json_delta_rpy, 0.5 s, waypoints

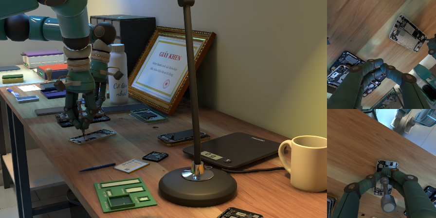R 496 -94 57, 1 0 -100, -51 86 0, 3, tips 0 -9 145, 12 9 146, -12 13 145. L 562 48 56, -29 -12 -95, -70 -65 29, 0, tips 0 6 145, 12 -4 146, -12 -3 146. Base. Camera 172 -1256 391, 43 87 -25, 90 -45 -2

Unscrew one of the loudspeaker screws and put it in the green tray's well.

{"right": {"position": {"x": -1.1, "y": 0.7, "z": -1.7}, "grip": 0.00, "thumb": {"thumb_x": 0.0, "thumb_y": 14.0, "thumb_z": -7.0}, "index": {"index_x": 0.0, "index_y": -4.5, "index_z": -1.5}, "middle": {"middle_x": 0.0, "middle_y": -17.5, "middle_z": -7.5}}, "left": {"position": {"x": -0.3, "y": 0.1, "z": 0.0}, "thumb": {"thumb_x": 0.0, "thumb_y": -1.8, "thumb_z": -0.7}, "index": {"index_x": 0.0, "index_y": 1.5, "index_z": -0.8}, "middle": {"middle_x": 0.0, "middle_y": 1.5, "middle_z": -0.4}}, "base": {"forward": 0.2, "left": 0.0, "turn_left": 0.0}}
